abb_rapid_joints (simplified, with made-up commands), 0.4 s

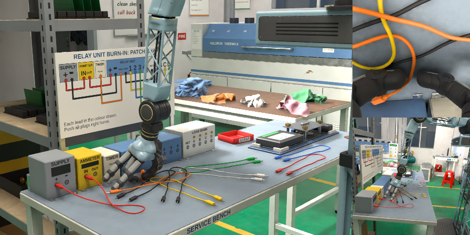R joints -23 82 -2 90 9 -9 -78, 716 236 5, 30 6 -95, -2 100 6, 14, tips 0 -19 157, 30 123 159, 0 18 160, -30 124 157. Torso joints 848. Base. Camera -629 1091 571, 78 -59 -21, -61 -79 -1
MoveAbsJ [-22.5,81.7,-2.0,89.5,9.2,-8.7,-77.6], v10, fine, tool0;
g_MoveTo 13.8;
Set_thumb [0.0,-19.5,156.6];
Set_index [30.3,122.6,158.9];
Set_middle [0.0,17.6,159.9];
Set_ring [-30.3,124.2,157.2];
Set_torso [847.7];
Set_base [0.0,0.0,0.0];

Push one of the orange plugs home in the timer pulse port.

MoveAbsJ [-22.7,81.8,-2.1,89.4,9.3,-8.7,-77.5], v10, fine, tool0;
g_MoveTo 4.5;
Set_thumb [0.0,-15.6,157.7];
Set_index [30.3,125.4,155.9];
Set_middle [0.0,12.7,159.9];
Set_ring [-30.3,124.4,156.9];
Set_base [0.1,0.0,0.0];
